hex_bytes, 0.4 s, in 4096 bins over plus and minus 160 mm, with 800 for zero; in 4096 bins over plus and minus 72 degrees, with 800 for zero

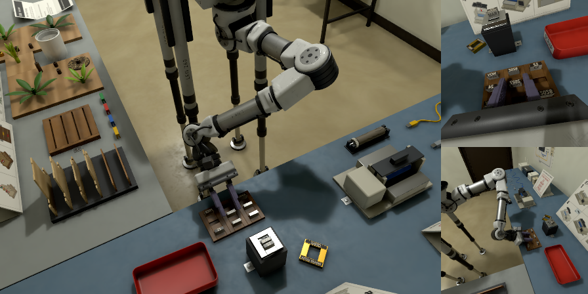R -38 841 523, 37 55 -75, -90 1 -44, 35. Base. Camera 873, -6 75 66, 100 8 0

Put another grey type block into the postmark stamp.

7E57FD813800800800CF1800800800
